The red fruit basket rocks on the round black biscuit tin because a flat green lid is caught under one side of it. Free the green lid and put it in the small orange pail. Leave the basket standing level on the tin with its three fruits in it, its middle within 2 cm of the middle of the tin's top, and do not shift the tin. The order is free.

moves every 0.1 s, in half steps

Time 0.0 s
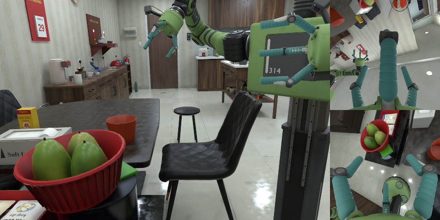C516 R487504462446573459439499579102e542491545 L544507367406507534466496406102e619569358

hold
R498500500 L498502500498500500500
R496502500 L496504502496502500500
R490506501500498502500 L488508505490504501500
R486510503498496504496 L483514509484506501496
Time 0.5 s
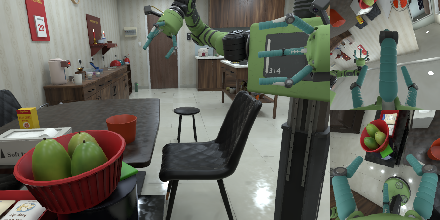C516 R487504462446573459438499579102e542491545 L543508368407508535465494407102e619569358

R478514505499494508500 L473520514476510502500
R472520506497492510496 L465526518470512502496
R466528506497490512500 L459532521464516502500
R460538509497488512496 L455536521460516503500
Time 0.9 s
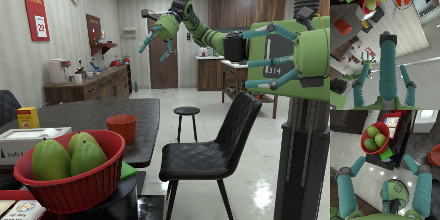C516 R482508463444570455435497576093e545493546 L538512371409513539459478411095e618568357

R457548509497486514500 L453538523458518503500
R455560511495486516496 L451536523458518503495
R458572509495484518500 L451536523458518501500
R462582509495482520496 L451538523458516501500
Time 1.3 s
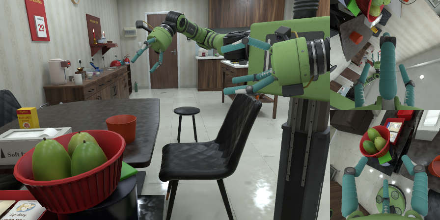C516 R475517464442563448429493570085e550496547 L530518374413522545451457425090e615565354

R472588504495482520500 L453538523458516503497e473484490
R480592501493482520495 L453538523458518503495e471484492
R492592497493482520500 L453538523458518503500e469480492
R501590492495482520496 L451538521456518503497e469478490
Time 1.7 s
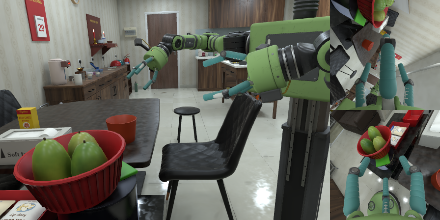C516 R470534464441553439422485561072e554501549 L520525379418533547444437446083e609561352

R513584487495482520500 L451538521456516503500
R521578483495482518496 L453536521458516503500
R517572483495482518500 L453536521458516501497
R505572488495482518495 L453536521458518501495
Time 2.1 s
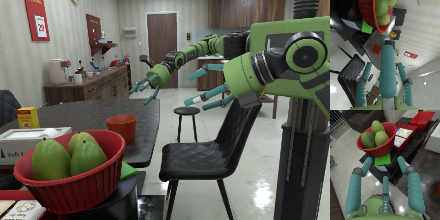C516 R473546462443545432419478554067e554503549 L513531382422543545441427466079e605558351

R489574493495482520500 L451538521458518503500
R482576497495484520496 L451538521458518503497
R478576497495484518500 L451538521458518503500
R480574499493482518496 L451536521456518503500
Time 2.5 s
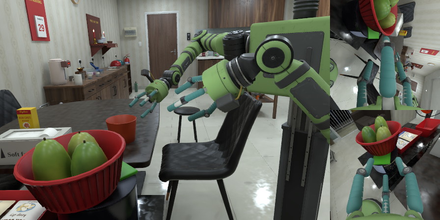C516 R470561461445536424417469546054e538499544 L504538386426554541440420496074e597552350

R482574499493482518500 L453536521456516503497
R482574499493480520497 L453536521456516503495
R480574495495482520500 L451538519458516503500e461474515
R477572490495482518500 L451536519458518503497e459474519
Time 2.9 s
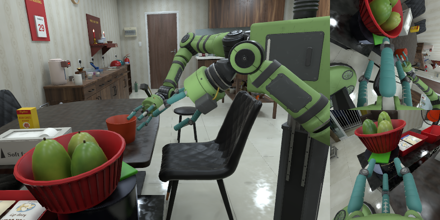C516 R467572461450527418416462538049e527503540 L497544390429561534442421519069e592548351

R477570482497486516500 L451538519458518503500
R478566473497486514500 L451536519458518503500
R480562467497490512500 L453536521458518503500
R482554465499492510500 L453536519458516503496
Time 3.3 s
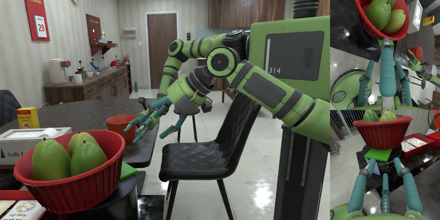C516 R464584457455521413416455532050e513510529 L488550393431568526446428544066e585544355

R484546465499494508500e456540447 L449540519458516503500
R486538469498494506500e471540460 L447546518460516503500
R488532475498496506500 L445550514464514502500
R491526481 L449552509470512502500
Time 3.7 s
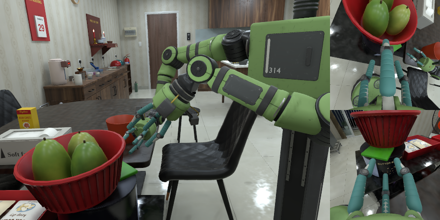C516 R461591451458518411417452529050e506517521 L479558396432572515452441565062e578539360

R493518484500498504500 L458544505476510502500
R495512488 L472532502484506501500
L484518501
hold
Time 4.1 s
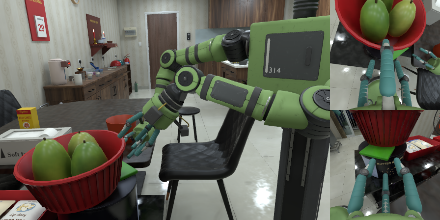C516 R460593449459517411418450528050e505519518 L473564397432573510456448573062e575537364

hold
L500500502500500500500
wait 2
L494504500
L488512503498500498500
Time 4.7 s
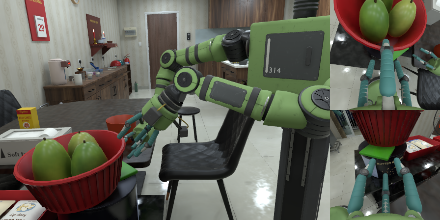C516 R460593449458517411418450528050e505519519 L472565397432573510456449574062e574537365

L478522505e485484513
L470532508496500498500
R500502500 L464538506
L464538506e478482534
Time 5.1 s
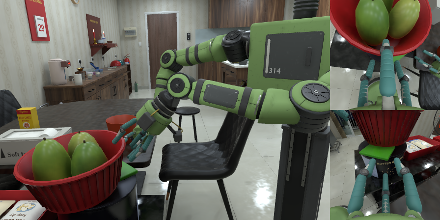C516 R460594449458518411418450528050e505519519 L468569398433574509455450574062e571535368

L472530504e482482525
R500500500 L480520501500500500476e485482517
L486510499
L490502499
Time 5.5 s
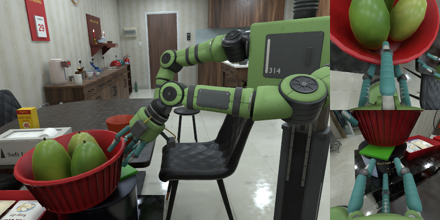C516 R460594449458518411418450528050e505520519 L464574399433574508455451575041e569532372

hold
hold
hold
L496498500500500500462
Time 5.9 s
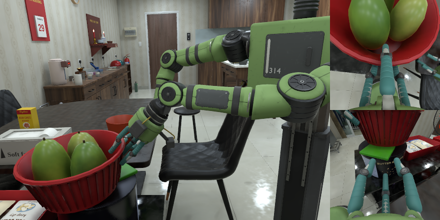C516 R460594449458517411418450528050e505520519 L463574399433574509455451574038e568531373

hold
hold
hold
L494492504
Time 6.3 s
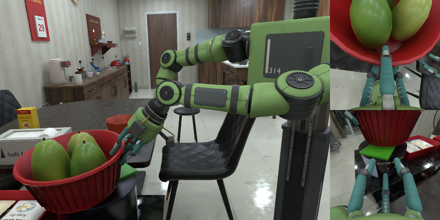C516 R460594449458518411418450528050e505519519 L464574398436576507453453574030e568530374

L492488505
L490480505501504508500
L490468507497504512500
L490460507495504518500
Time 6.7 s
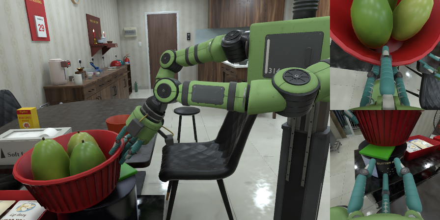C516 R460594449459518411418451528050e505520519 L463573398438578506451455575029e567529375

L493456509495504522500
L496458506494502524500
hold
L502470498
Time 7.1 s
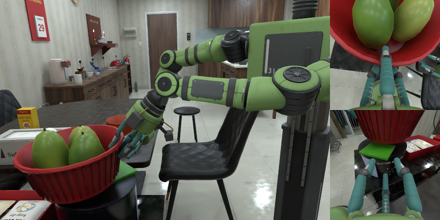C516 R460594449459518411418451528050e505519519 L463569399436577505454456577029e567527374

L500476498499500518500
L496478498500500524500
hold
L498484500500500526500
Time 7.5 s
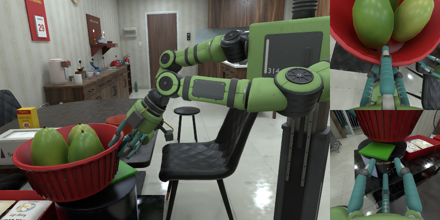C516 R459594449459518411418451528050e505519519 L463568399434575505455455577029e567528372

L500484502500500524500
L498484502500500524500
L498484500500500524500
hold
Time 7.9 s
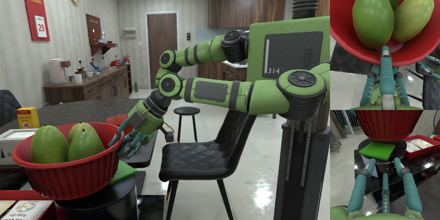C516 R459594449459518411418451528050e505519519 L463569399431572505457453577029e568529371

hold
hold
R502498496
R499502488 L498484500499500520500
R494506472500502500500 L498484500
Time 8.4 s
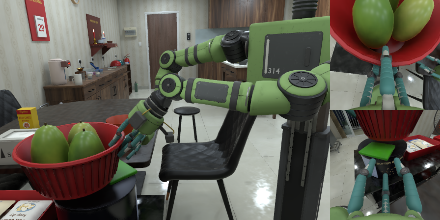C516 R459594448459518411418451528049e505520518 L463568399431572505457453577029e568529371

R489510461
R487510457
R487508459500502502500
R487504463
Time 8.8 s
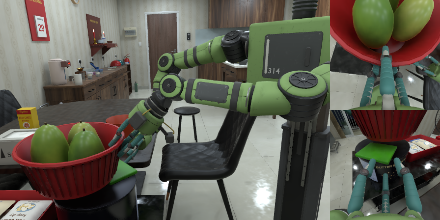C516 R456596441458518411418451529050e503523514 L463569399431572505457453577029e568530371

R490502467
R490498473
R495498478
R497496488
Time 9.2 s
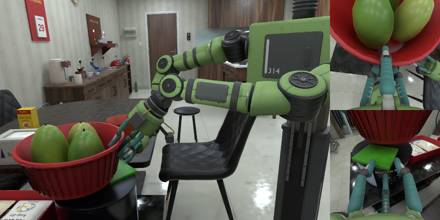C516 R454597436457518411418451529050e501525511 L463569399431572505457453577029e568530371

hold
hold
R504496500498500500465
hold
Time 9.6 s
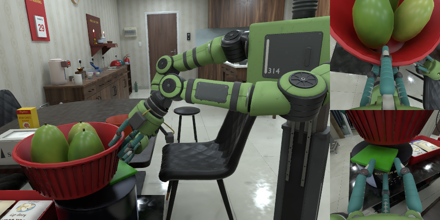C516 R454597435457518411418451530049e501525510 L463569399431572505457453577029e568530371

L498484500501500520500
hold
hold
hold
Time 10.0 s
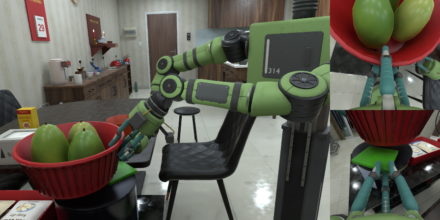C516 R454597435457516411418451531021e501526510 L463568399430571506457452577029e568530370

R506502504504500500492
hold
hold
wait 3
R506500506502500500500
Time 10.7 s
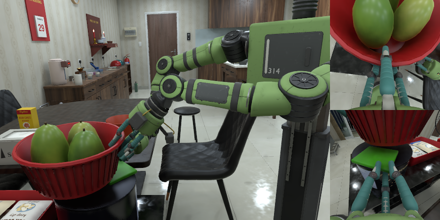C516 R454597435457516411419451531021e501526510 L463569399430571506457452577029e568530371

R506496506498500502500
R509490509492500505500
R511486517486500507504
R523482541485500509500
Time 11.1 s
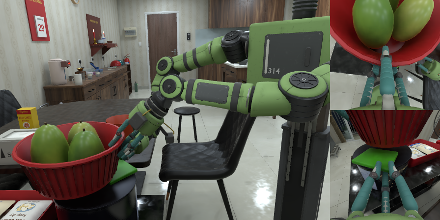C516 R454596436457511411420451533019e501527510 L463569399430571506457452577029e568530371

R534474566489500509504
R536454584500506506500 L500482500
R534434584514512505500
R521412571526518504500
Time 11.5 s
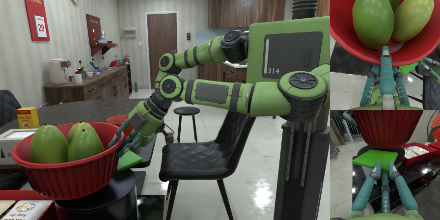C516 R459590448453509412422448536019e505520519 L463569399430572506457452577029e568530370

R514400555532520506500
R507394546536522506500
R505396544538524505500e600414581 L500484498
R503402546538524503500 L506486500
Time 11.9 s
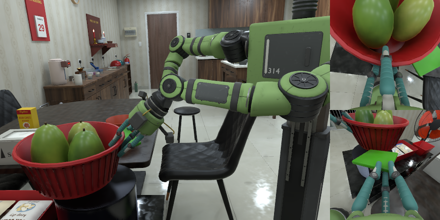C516 R459573457441525423429438534019e519503534 L463569399430572506457452577029e568530370

R503412550536522504500 L516488503
R504426556536522504500 L533494510497500520500
R502438560536522506500 L547498513
R500454564538522505500 L557502516
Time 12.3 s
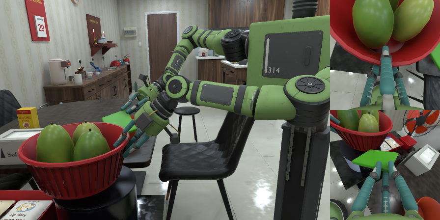C516 R459560466431539439435430529019e533491541 L467570400429571504457453577029e571533367

R495466571540522505500 L561502518497502518500
R493478577540524503500 L559502520
R489486581538524503500 L553504518
R490490583538526505500 L537504516
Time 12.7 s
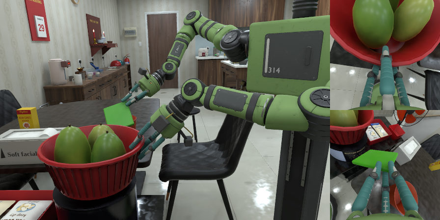C516 R457556478423550459439423520019e534476537 L477573403429571504458454578029e576538362

R490490583538524505500 L523506508
R490490585538524505500 L510508505e504518504
R490488585538524505500 L504508502e502518506
R492488585538526505500 L502506502e502518506
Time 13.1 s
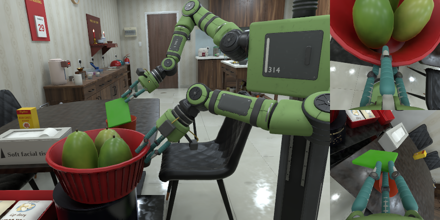C516 R454554492418554482444418510019e532466531 L480577404430571504457454578029e578539361

R492488585538526505500 L502504502e504522506
R492488583538526503500 Le504518506
R492488583538524503500 Le502516506
R489490579538524503500e471484458 Le500514506
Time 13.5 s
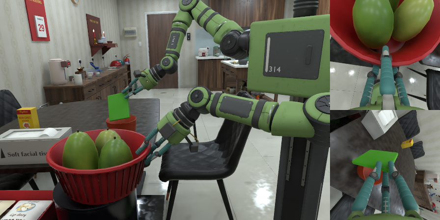C516 R452553508416553510447415498019e526460523 L480578404428570504458453578029e578540361

R491490575536522504500e471492462 Le498512506
R492492565530520504500e474498468 Le498512506
R494492555524516504500e480502477 Le499512508
R497494538518512503500e487504485 Le499512508
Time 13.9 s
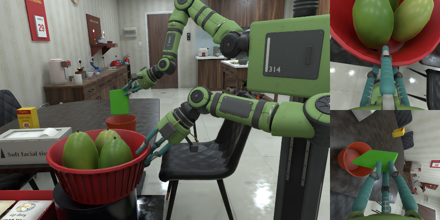C516 R451551518417548527448415489019e522460519 L480578404428570504458453578029e578540361

R498496526512508501500e493504490 Le499512508
Re500502494 Le499512508
R500498506 Le499512508
Le499512508
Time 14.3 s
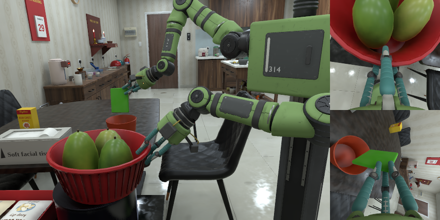C516 R450551521418546532447416487019e521460518 L480578404428569504459453578029e579540361

Le499512508
Le499512508
Le499512508
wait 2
R502506500
R502518498502500500500 L498498498
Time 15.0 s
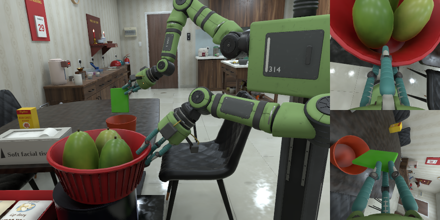C516 R450551521417546532448416487019e521460518 L481578404428569504459453578029e579541361

R500538496502502500500
R498558494
R498584494 L498500498499500512500
R500602494500502500500
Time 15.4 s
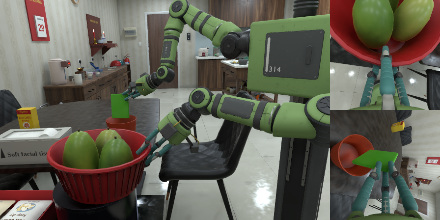C516 R450560520418546533447416486019e516469521 L481578404427569504459453578029e579541361

R502606496
R502600498 L498502498
R502582500
R500566498 L496504498
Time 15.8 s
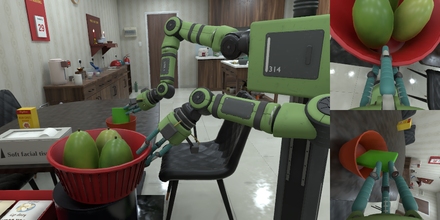C516 R450577520418546534447416487019e511487525 L481578404427568504460452578029e579541361

R500548500
R500534498 L496504498
R500520500
hold
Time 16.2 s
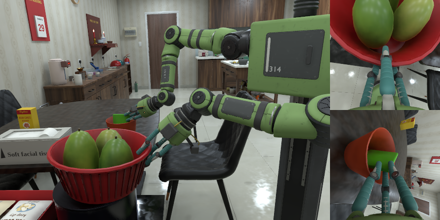C516 R450584520418546534447416487019e510494526 L481578404427568504460452578029e579541361

hold
hold
R500500500500500500525 L494512498500500494526
hold
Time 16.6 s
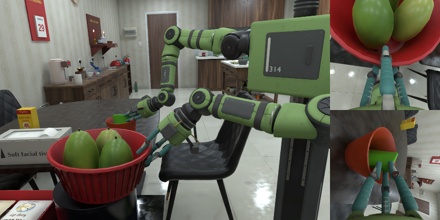C516 R450584520418546534447416487022e510494526 L481578404428569504459453578030e579541361

hold
hold
L498502500
R504506498 L502496502
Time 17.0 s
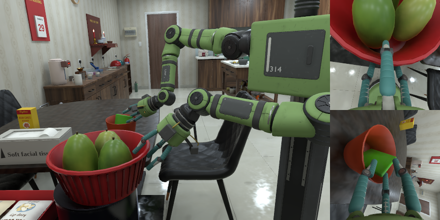C516 R450583520418546534448416487043e510493526 L480579403429570504458454578055e578540362

R512502495 L510488501
R527492488 L524476498
R541480483502500500508 L540462495500500500506
R557458476 L559446486
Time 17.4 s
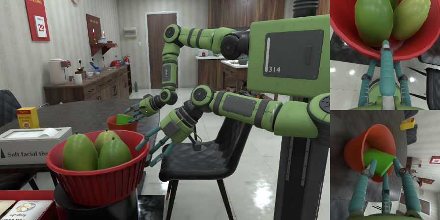C516 R454582518418546534447416487047e510492525 L484576404429570504459454578056e580540359

R566438473500500500521 L575436477500500500516
R562420474 L582434462
R551412479500500500517 L583440452500500498508
R535418486e525418482 L573448451e548488443
